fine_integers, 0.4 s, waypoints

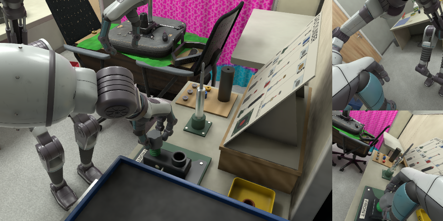R 694 2 113, -1 1 -100, 2 100 1, 35, tips 16 29 153, 31 84 155, 6 85 155. L 451 120 278, 0 0 -100, 32 95 0, 57, tips 21 -19 153, 30 -97 155, 6 -97 154. Base. Camera 1087 -371 637, -53 58 -62, 74 67 -1
69396,200,11309,-381,-31339,-115,3538,1621,2907,15273,3141,8444,15475,577,8526,15459,45134,12006,27815,5109,30983,-11,5685,2085,-1928,15340,2996,-9653,15452,552,-9653,15423,0,0,0

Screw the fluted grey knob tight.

69774,126,11674,-537,-31468,-127,3758,1577,2795,15280,3138,8565,15482,569,8646,15474,45152,12001,27803,5111,30984,-8,5711,2090,-1900,15341,2993,-9706,15448,555,-9660,15418,6,-5,-1
